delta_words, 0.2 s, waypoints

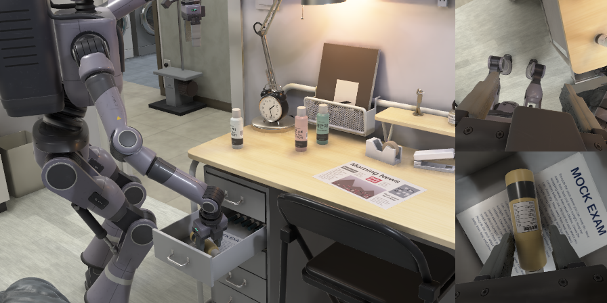R -95 916 1484, -10 94 33, 84 -9 53, 52. L -133 358 1905, 0 100 0, 28 0 -96, 94. Camera 944, -1 38 93, 100 4 0

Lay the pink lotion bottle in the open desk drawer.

R up 90 tipaway 10 cw 13 tipright 2 L right 0
